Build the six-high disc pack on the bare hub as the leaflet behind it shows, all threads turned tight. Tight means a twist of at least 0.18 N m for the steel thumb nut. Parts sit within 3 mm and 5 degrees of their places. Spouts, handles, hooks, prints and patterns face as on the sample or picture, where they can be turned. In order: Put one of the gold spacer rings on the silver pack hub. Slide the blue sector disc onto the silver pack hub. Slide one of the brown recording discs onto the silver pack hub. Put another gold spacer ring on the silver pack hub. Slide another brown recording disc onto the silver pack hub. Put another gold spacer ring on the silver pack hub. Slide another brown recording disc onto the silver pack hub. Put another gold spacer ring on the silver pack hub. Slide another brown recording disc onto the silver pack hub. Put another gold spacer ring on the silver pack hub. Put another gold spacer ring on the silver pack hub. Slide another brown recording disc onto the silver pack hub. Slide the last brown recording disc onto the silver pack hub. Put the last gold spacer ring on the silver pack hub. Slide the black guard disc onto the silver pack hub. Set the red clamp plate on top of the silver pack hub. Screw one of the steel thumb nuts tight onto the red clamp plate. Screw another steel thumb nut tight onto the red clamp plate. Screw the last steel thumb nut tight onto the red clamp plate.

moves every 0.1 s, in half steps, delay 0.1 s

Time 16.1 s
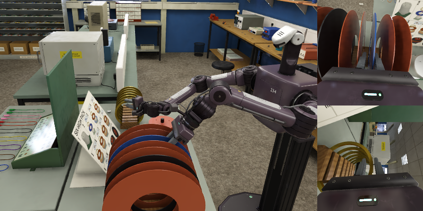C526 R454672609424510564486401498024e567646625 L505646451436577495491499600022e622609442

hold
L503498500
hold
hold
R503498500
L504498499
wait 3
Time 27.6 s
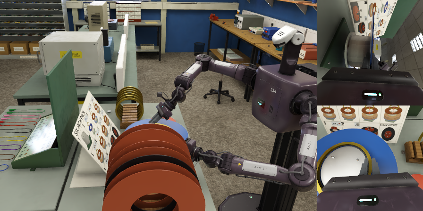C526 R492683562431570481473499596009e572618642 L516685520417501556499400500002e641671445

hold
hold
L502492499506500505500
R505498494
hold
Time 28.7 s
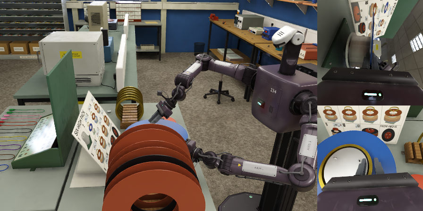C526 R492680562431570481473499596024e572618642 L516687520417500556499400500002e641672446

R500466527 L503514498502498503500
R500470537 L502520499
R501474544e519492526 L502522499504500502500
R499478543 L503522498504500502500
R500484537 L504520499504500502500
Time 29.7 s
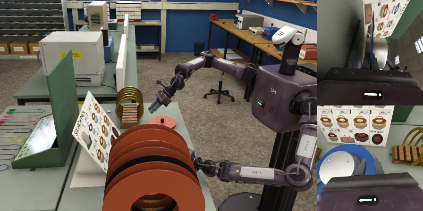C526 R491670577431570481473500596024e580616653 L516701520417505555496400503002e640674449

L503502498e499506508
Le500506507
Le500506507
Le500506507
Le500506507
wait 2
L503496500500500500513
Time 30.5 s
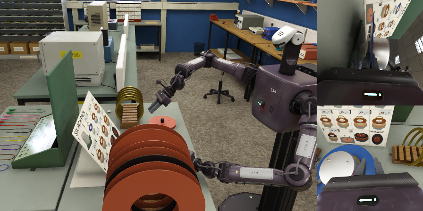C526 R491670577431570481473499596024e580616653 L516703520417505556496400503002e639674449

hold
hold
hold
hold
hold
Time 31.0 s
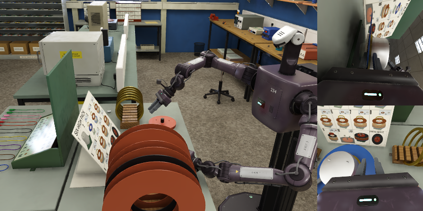C526 R491670577431570481473499596024e579616653 L516702520417505556496400503016e639674449

hold
hold
R501498502506500501500 L511498492
R496498505511500502500 L524498485
R491498512518500501500 L538498474
R485500516527500503500 L549498466
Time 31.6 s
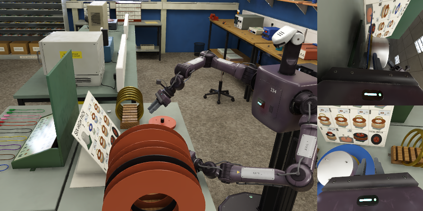C526 R490671578431570484473495596024e579615652 L518703519417505556496400503016e641674448

R480500520534502505500 L561496458
R478502524536502505500 L565496454497500500500
R476500525537502503500e474480452 L559486456492502499500
R476502528537502503500 L546472461483502498500
R471500529536502505500 L529462466475502496500
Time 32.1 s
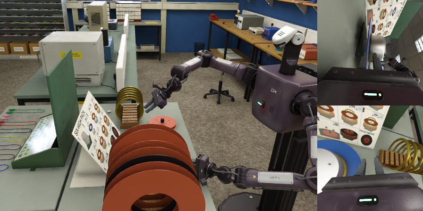C526 R484671583429570506474466590024e573611642 L533701508417507556495400506015e655669438

R468502531535502504500 L517454470471504494500
R468502531535500504500 L508446474466506495500
R471502531538500504500 L505442476464506495500
R471498531536502505500 L501438477464504495500
R471498529535502504500 L498436477464504495500
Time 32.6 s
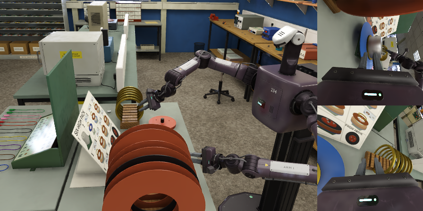C526 R474672592426561530477436573024e567610631 L537688500420527554491406534015e660654428

R471500529535502504500e484502445 L498434477462504493500
R470498530536502505500 L497432475462504493500
R470496530536500505500 L495434476462504493500
R471498529535500504500 L495432476462506493500e456456501
R473498530535502504500 L496432478462506493500e451452504
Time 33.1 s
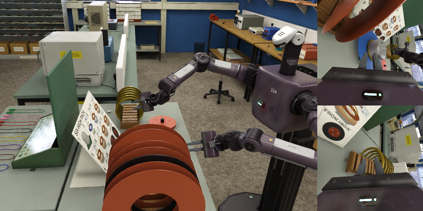C526 R465672600425544549480414547024e564611618 L536670493424549543488425565015e654642425

R474496529535502504500e490536463 L495434476462504493500
R474498529537502503500 L495434476462504493500
R475498531535500504500 L495434476462504493500
R480494530534500505500e496536478 L495434476462504493500
R485494531531500505500e498536491 L494436475462504493500
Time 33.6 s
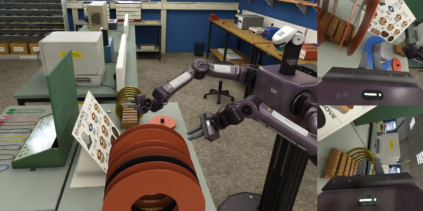C526 R457672607424522561484403515024e561618608 L534652486429566525488453588015e641629428

R491498532520500503500e498526501 L491440477462504493500e455430526
R495498534510500503500e500514507 L489446478464504495500e466418528
R500498530e501506512 L486454478466504495500e473424530
R502496526502500499500e501504514 L482464476468502494500e473434535
R501496519e501506512 L475484479472502496500e475448533
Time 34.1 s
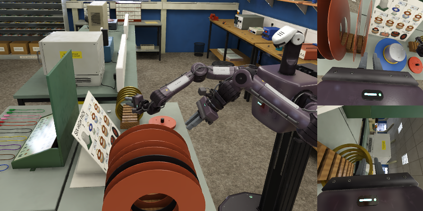C526 R454672617424510564486401499024e561623612 L530636478434575502491490599015e630606437

R502498513e502506509 L465506483480502497500e477464529
L453536487489502498500e473486525
L446560490e471510519
L450564493
L458554494
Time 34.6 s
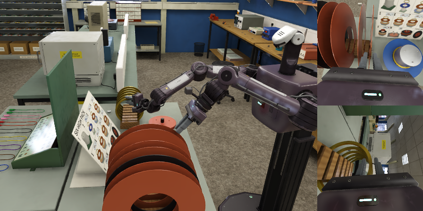C526 R453672619424510564486401499024e562623614 L519642475436577493492503600015e625602442

L470538497
L483524500
L493512500
hold
hold
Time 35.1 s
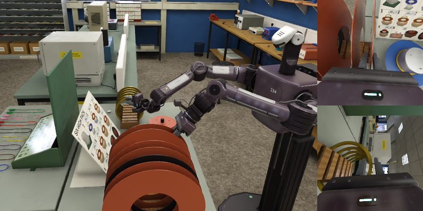C526 R453672619424510564486401499024e562623614 L510652474436577493492503600015e620606444

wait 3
L504500502
hold
L504500499
hold
hold
R504496502500500500476 L503498500500500500484
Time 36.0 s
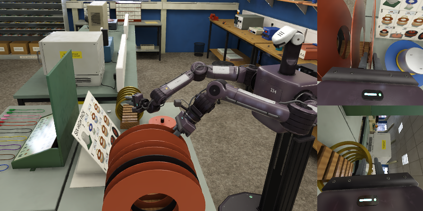C526 R453672619424510565486401499024e562623614 L511652474436577493492503600015e620607444

hold
R503498500
hold
R504498499
hold
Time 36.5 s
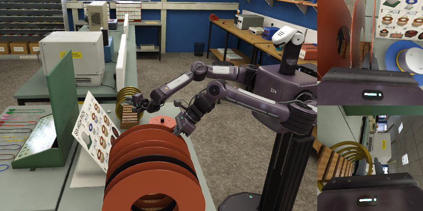C526 R453672619424510565485401499024e562623614 L511652474436577493492503600001e620606444

hold
hold
R504500499500500500500
hold
hold
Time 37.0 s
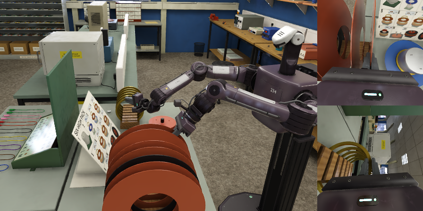C526 R453671619424509564487401498009e562623614 L511652474436577493492503600001e620606444

hold
R506490501 L503488500
R506478501 L503474500
R506458501 L501452502
R504444499 L504436502
R506434498497500502500 L507420502499500506500
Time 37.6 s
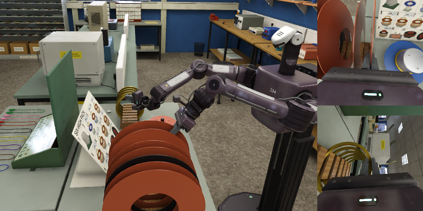C526 R453666619424510564485401499009e562620616 L510646474437578493492503600001e620604445

R509436496493500500500 L505416504501500504500
R514446492489500498500 L503420508509500506500
R518458487483500498500 L504434515518498507500e503482508
R521466482477500499500 L505450521524498509500e508494494
R525470479472500499500 L507466527530500510500e508512484
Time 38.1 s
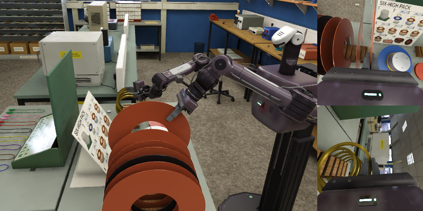C526 R456652616424518562484402510009e564612621 L511626477435576500491493599001e620597449

R525472477470500497500 L508476531536500511500e511522477
R527474475470500497500 L509484533536498511500e509530476
R528476474470500497500e506484505 L511490534534498509500
R528478477468500497500 L510496537536500508500
R528478474468500497500 L511502539537500510500
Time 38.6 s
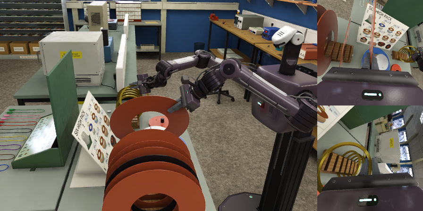C526 R462646610425538554481409538009e566608626 L512622486430567523492460592001e624602442

R527480473468498497500 L511508539536498508500
R527480473466498498500 L513520540535498507500
R529480471466500498500 L511530544536500508500
R529482471468500497500 L512544546538500507500
R527482470468500497500e509486508 L513552545536500505500
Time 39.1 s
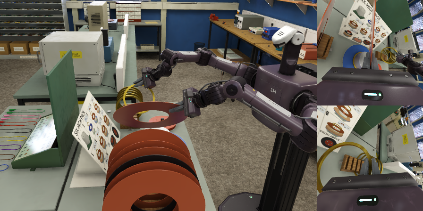C526 R469641602426555538479426564009e569606632 L514629498425551543495431572001e628617435

R527484470468500497500e512478509 L513560545535502504500e518564487
R529486469468498497500e511484512 L515564546536502505500e518566494
R531492467468498497500e510488513 L516568545538500504500e516572498
R528498464468500497500e510490513 L515570544537500503500e515572504
R527508460470500497500e507494510 L512570543537500503500e511570512
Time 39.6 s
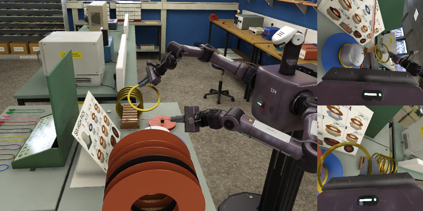C526 R476638594428566518476450583009e572602637 L517647511424531557497410544001e634636432

R528522457472498496500e504506512 L512570543538500504500e509572516
R530534453473498497500e500516510 L513568540536502505500
R530544450473500497500 L512564536535502504500
R528554447476498498500 L510562530531500502500
R528560447478498497500 L509558526527500503500
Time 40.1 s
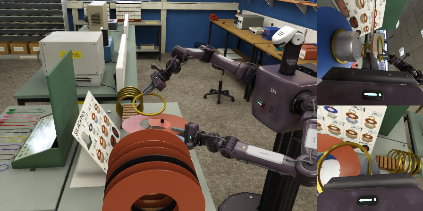C526 R483648581429571500474474593009e574604641 L520668522424509565499401512001e638655436

R528562447479500498500 L506548515518500504500
R528564447479500498500 L505540506510500503500
R526564451482498499500 L503532500
R523562458483498498500 L504528502504500502500
R521558465486498498500 L503522500
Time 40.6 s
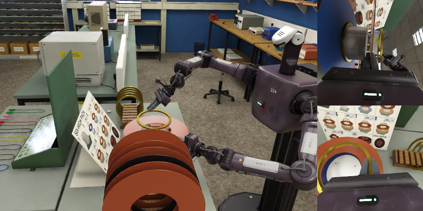C526 R490666567431571486473492596009e572613643 L520681525424501565499400501001e639665442

R517550472489500498500 L503518500e495504506
R511540484493500500500 L503510500
R505532494 L503506498
R503526500 L504502499502500503500
R503520500 L503496500
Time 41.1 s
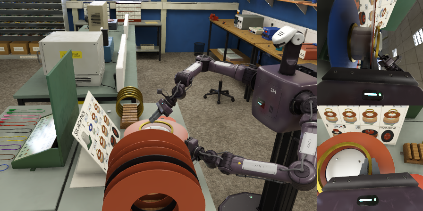C526 R492679562431570482473499596009e572619643 L520686525424501565499400501001e639667443

R504514499
R504508499
hold
hold
hold
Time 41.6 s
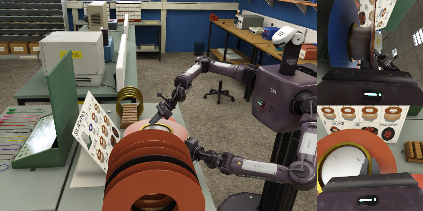C526 R492682562431570482473499596009e572621643 L520686525424501565499400500001e639667443

L503494500504500505500
R502498499500500500515
hold
hold
hold
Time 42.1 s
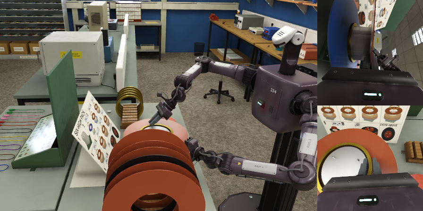C526 R492682562431570482473499596022e571621643 L520686525424501565499400500001e639667443

hold
hold
R504494499 L502496499
R503488500 L502498499
R502478503 L504502499
R502470506 L504506499
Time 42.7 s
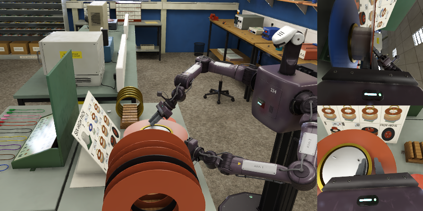C526 R492681562432570481473499596024e572621643 L520686525424501565499400500001e639667443

R502466513 L503512500501500502500
R503466525 L503516500
R501470539 L503522500501500502500
R499474546e519490526 L503524500500500500500
R498480544 L502524499500498500500
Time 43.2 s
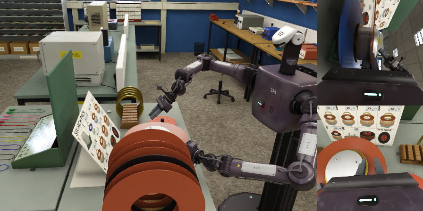C526 R491673568431570481473499596024e575619647 L520691525424502565498400501001e639669444

R500484537 L504522499501498502500
R502488526 L504520499501500502500
R502492516 L502512499501500502500
L502506499
L503502500502500503500
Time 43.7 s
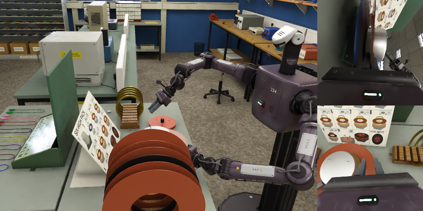C526 R491670577432570481473499596024e579618653 L520699525424507564495400504001e638670446

L503498498
L503496498
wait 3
R503496500
L502494499
hold
hold
L503494498500500500514
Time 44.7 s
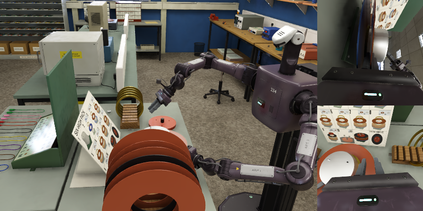C526 R491670577432570481473499596024e579618653 L520699525424507565495400504001e638670446

hold
hold
hold
hold
hold
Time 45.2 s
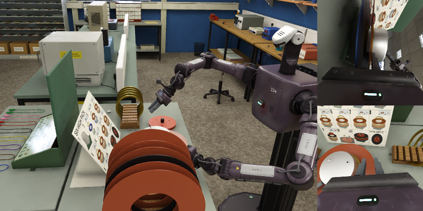C526 R491670577431570481473499596024e579618653 L520699525424507565495400505014e638670446

hold
hold
R501498502503500500500 L511500492
R498498507508500501500 L521498485
R492500513520500503500 L531498475
